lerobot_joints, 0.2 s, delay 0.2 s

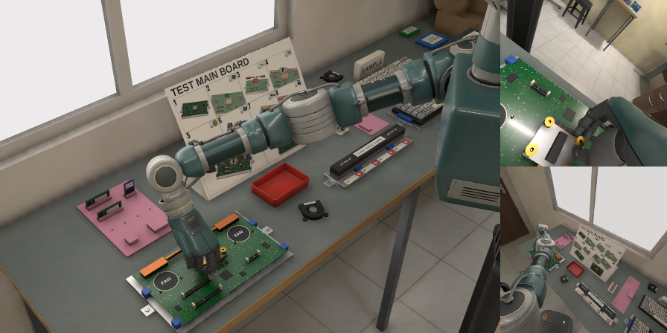R joints 70 -16 -80 22 97 -91 -113, 539 162 851, 8 -5 -100, -86 51 -9, 12, tips 15 33 125, 24 60 125, 7 59 125, -10 40 66, -22 39 59. Torso joints 732. Base. Camera 189 948 1802, 23 -75 -63, -96 -29 0
{"j1.pos": 70.4, "j2.pos": -16.3, "j3.pos": -79.6, "j4.pos": 22.2, "j5.pos": 97.5, "j6.pos": -90.6, "j7.pos": -113.0, "grip.pos": 12, "thumb_x.pos": 15.1, "thumb_y.pos": 32.6, "thumb_z.pos": 124.5, "index_x.pos": 23.6, "index_y.pos": 59.8, "index_z.pos": 125.0, "middle_x.pos": 6.6, "middle_y.pos": 58.9, "middle_z.pos": 125.1, "ring_x.pos": -10.2, "ring_y.pos": 40.2, "ring_z.pos": 66.1, "little_x.pos": -21.8, "little_y.pos": 38.7, "little_z.pos": 59.2, "t1.pos": 731.7, "forward.pos": 0.0, "left.pos": 0.0, "turn_left.pos": 0.0}

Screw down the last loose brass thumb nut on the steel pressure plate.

{"j1.pos": 67.4, "j2.pos": 1.7, "j3.pos": -81.8, "j4.pos": 55.1, "j5.pos": 96.2, "j6.pos": -67.8, "j7.pos": -65.8, "grip.pos": 0, "thumb_x.pos": 15.9, "thumb_y.pos": 42.8, "thumb_z.pos": 121.5, "index_x.pos": 22.7, "index_y.pos": 56.0, "index_z.pos": 124.2, "middle_x.pos": 5.7, "middle_y.pos": 54.5, "middle_z.pos": 123.5, "ring_x.pos": -10.2, "ring_y.pos": 40.2, "ring_z.pos": 63.1, "little_x.pos": -20.8, "little_y.pos": 39.7, "little_z.pos": 57.2, "t1.pos": 730.9, "forward.pos": 0.0, "left.pos": -0.1, "turn_left.pos": 0.0}
